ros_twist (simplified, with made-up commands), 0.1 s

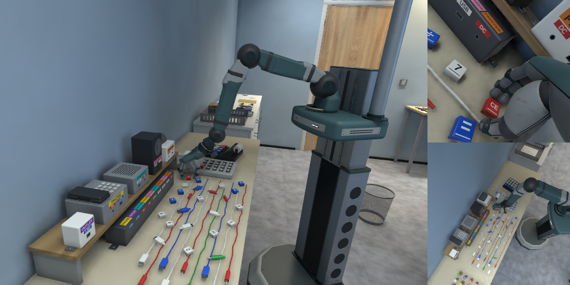R 600 -146 817, 3 -1 -100, 96 -29 3, 34, tips 15 22 124, 24 71 125, 6 70 126. Base. Camera 846 963 1373, -29 -90 -32, -96 29 5

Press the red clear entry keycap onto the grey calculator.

twist: {linear: {x: 0.000, y: -0.003, z: 0.005}, angular: {x: 0.00, y: 0.00, z: 0.00}}
gripper: {position: 0.026}
thumb: {thumb_x: 0.000, thumb_y: 0.011, thumb_z: 0.000}
index: {index_x: 0.000, index_y: -0.019, index_z: 0.000}
middle: {middle_x: 0.000, middle_y: -0.019, middle_z: 0.000}
cmd_vel: {linear: {x: 0.000, y: 0.000}, angular: {z: 0.00}}
